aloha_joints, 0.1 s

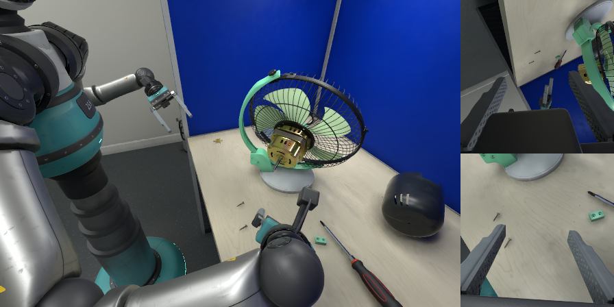R joints 10 40 10 90 -97 85 -39, 430 -274 114, 37 66 -66, 66 -69 -31, 80. L joints -34 39 32 130 -82 72 -87, 273 200 161, 39 -75 -53, 89 17 42, 80. Torso joints 227. Camera 256 -515 507, 22 78 -58, 95 -30 -3
[-0.591, 0.686, 0.564, 2.277, -1.425, 1.263, -1.516, 1.00, 0.176, 0.704, 0.170, 1.577, -1.691, 1.487, -0.675, 1.00, 0.227]

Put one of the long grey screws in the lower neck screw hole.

[-0.589, 0.689, 0.571, 2.283, -1.422, 1.267, -1.506, 1.00, 0.178, 0.708, 0.170, 1.584, -1.688, 1.489, -0.667, 1.00, 0.203]
